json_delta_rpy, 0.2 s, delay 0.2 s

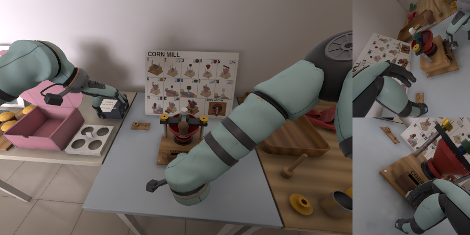R 406 -12 45, 0 0 -100, 100 -7 0, 35, tips 13 14 104, 20 62 105, 5 62 105. L 520 200 201, 0 0 -100, -49 87 0, 43, tips 12 -11 104, 20 -67 105, 5 -67 105. Base. Camera 175 2 503, 73 1 -68, 1 -100 0

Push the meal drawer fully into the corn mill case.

{"right": {"rotation": {"roll": -0.1, "pitch": -0.3, "yaw": -0.2}, "grip": 0.54, "middle": {"middle_x": -0.2, "middle_y": 1.0, "middle_z": 0.1}}, "left": {"position": {"x": -0.9, "y": 0.0, "z": 0.5}}}
